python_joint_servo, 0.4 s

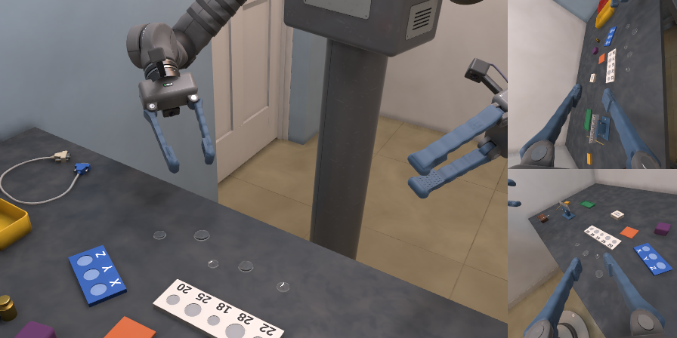R joints 38 23 -43 104 -135 69 -36, 556 68 946, 29 80 -52, 93 -37 -5, 46. L joints 35 117 -70 132 74 17 108, 433 423 1030, 84 -37 -39, -46 -10 -88, 44. Camera 970 661 1389, -58 -61 -55, -73 69 0
right.servo_j([0.665, 0.393, -0.757, 1.823, -2.357, 1.205, -0.625])
right.gripper.move(0.046)
left.servo_j([0.612, 2.037, -1.230, 2.312, 1.294, 0.301, 1.877])
left.gripper.move(0.044)

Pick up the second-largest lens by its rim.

right.servo_j([0.707, 0.202, -0.878, 1.616, -2.438, 1.121, -0.651])
left.servo_j([0.606, 2.012, -1.217, 2.280, 1.088, 0.310, 1.723])
